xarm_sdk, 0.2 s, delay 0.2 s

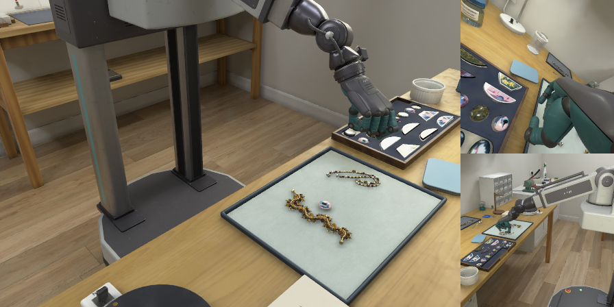R 627 93 807, 4 1 -100, 99 -9 4, 13, tips 17 25 104, 17 70 105, 6 36 86, -8 31 78, -18 32 70. Base. Camera 973 -639 1234, -62 57 -53, 67 74 0
arm.set_servo_cartesian([626.7, 93.2, 806.8, 177.9, -0.6, 84.6])
arm.set_gripper_position(119)
arm.move_thumb(17.0, 25.1, 104.0)
arm.move_index(17.2, 70.3, 105.3)
arm.move_middle(6.1, 36.0, 86.5)
arm.move_ring(-8.3, 31.3, 77.7)
arm.move_little(-18.3, 32.1, 70.0)
base.move(0.0, 0.0, 0.0)

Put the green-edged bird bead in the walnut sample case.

arm.set_servo_cartesian([645.7, -0.6, 806.4, 177.8, -0.3, 81.0])
arm.set_gripper_position(116)
arm.move_index(17.3, 70.4, 105.0)
arm.move_middle(6.1, 35.9, 86.6)
arm.move_ring(-8.4, 31.1, 77.1)
arm.move_little(-18.1, 32.3, 70.8)
